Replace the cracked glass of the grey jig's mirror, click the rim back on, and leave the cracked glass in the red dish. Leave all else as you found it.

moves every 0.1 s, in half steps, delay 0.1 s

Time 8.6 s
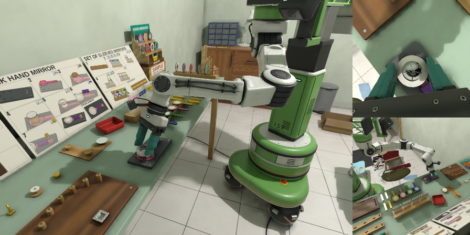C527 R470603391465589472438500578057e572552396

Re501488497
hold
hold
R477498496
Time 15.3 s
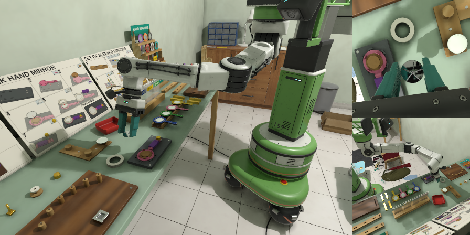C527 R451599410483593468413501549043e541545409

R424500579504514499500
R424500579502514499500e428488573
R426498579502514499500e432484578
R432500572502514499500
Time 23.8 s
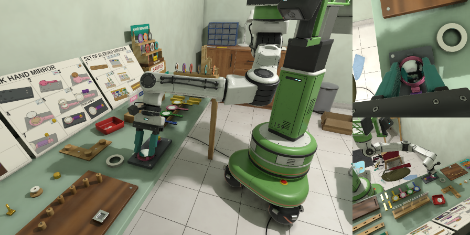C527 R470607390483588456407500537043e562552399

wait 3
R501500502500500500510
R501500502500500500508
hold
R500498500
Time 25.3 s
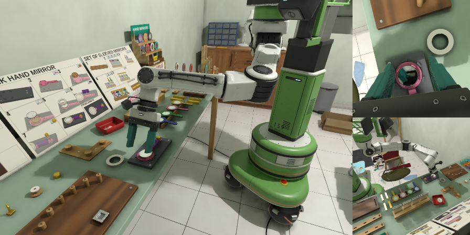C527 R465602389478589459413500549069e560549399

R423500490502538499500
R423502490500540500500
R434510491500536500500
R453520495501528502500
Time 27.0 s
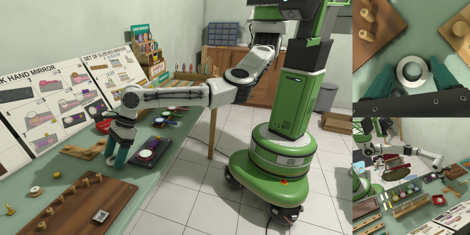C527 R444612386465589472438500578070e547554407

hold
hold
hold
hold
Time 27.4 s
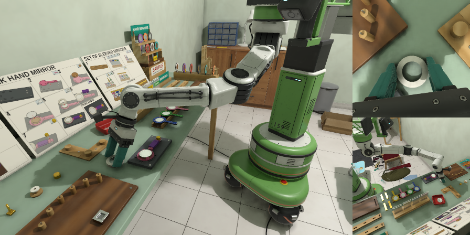C527 R444612386465589472438500578057e547554407

R500492500
R500482500
R500470500
R500464500
R502474499
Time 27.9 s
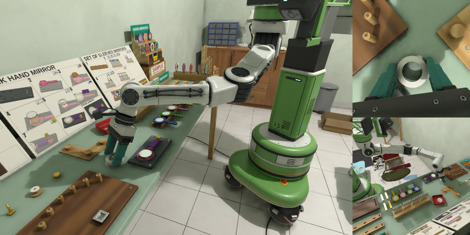C527 R444609386465589472438500579057e547552407

hold
hold
R499498503
R501496502
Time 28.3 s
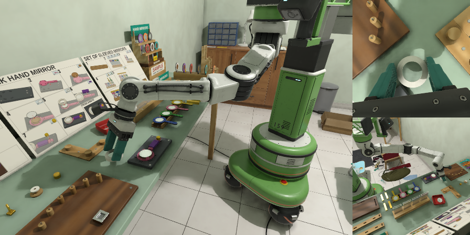C527 R444605386465589472438500578057e547551406

R507488502
R518478502
R539480506e535488475
R560488511
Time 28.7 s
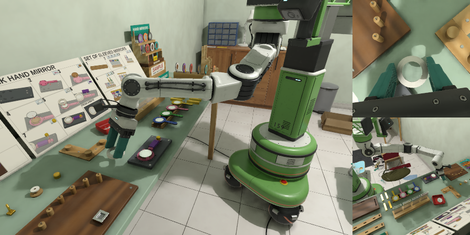C527 R446602387464589472438500578057e549550405

R577496515
R584500516
R579504514
R562508510
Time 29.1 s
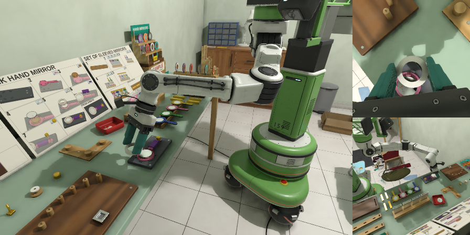C527 R462602389464589472438500578057e564550398

R537516507
R517520504
R505514502
hold
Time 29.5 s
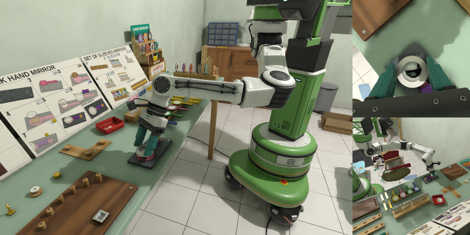C527 R469605391465589472438500578057e572553396

hold
hold
R500504500
R500508500
R502510499
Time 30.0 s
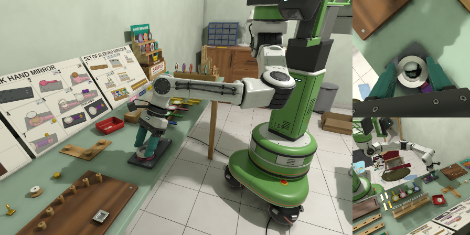C527 R469606391465589472438500578057e572553396

R503512501
R500514500
R500514500
R500516500
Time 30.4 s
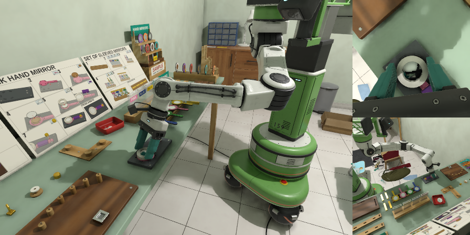C527 R469608391464589472438500578057e572555396

R500520500
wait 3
R500510500
R500502500
R500498500
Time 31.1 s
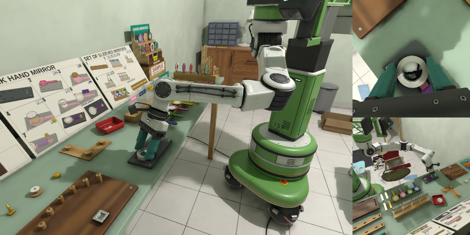C527 R469608391464589472438500578057e572555396

R500496500
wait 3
R500498500500500500513
hold
R500500500
hold
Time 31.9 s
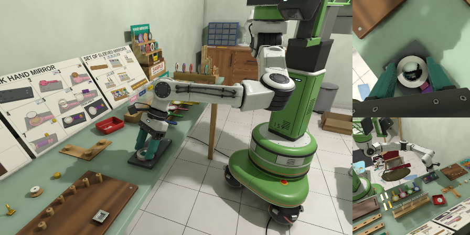C527 R469608391465589472438500579057e572555396

hold
hold
R501496502500500500504
R501478502
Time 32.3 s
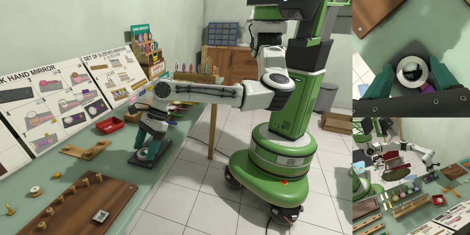C527 R469608391465589472438500578074e572555396

R503456503500500500516e502470493
R509438507500502500500
R517428511500504500511
R524424516
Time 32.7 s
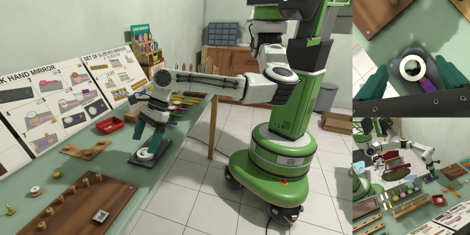C527 R471598392464589472439500579094e573550395

R530426521500504500500
R532438526
R530452522
R518474514
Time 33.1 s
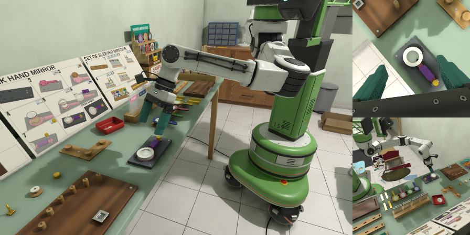C527 R477584396463589473441500580094e577543393

R508490503
hold
R500500500500502500500
hold
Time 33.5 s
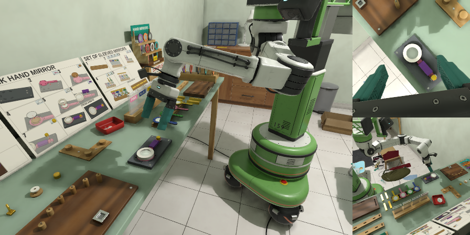C527 R478582397463589473441500580094e579541392

hold
hold
hold
hold
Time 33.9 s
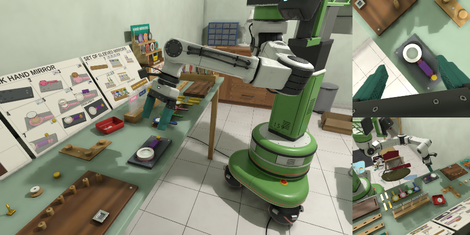C527 R478582397463589473441500581094e579541392

hold
hold
hold
hold
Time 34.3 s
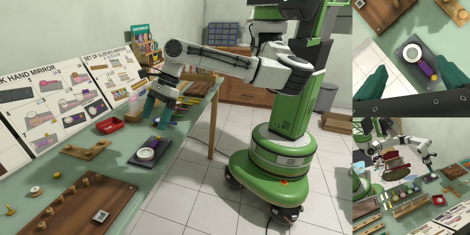C527 R478582397463589473441500581094e579541392

done
